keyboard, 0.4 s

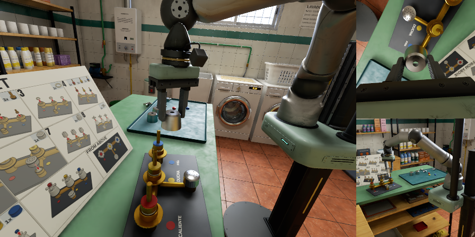R -2 158 397, 0 100 0, -84 0 -55, 47. Base. Camera 1210, 3 39 92, 100 -8 0

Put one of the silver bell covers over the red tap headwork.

> a18 r12 s105 q11 x10
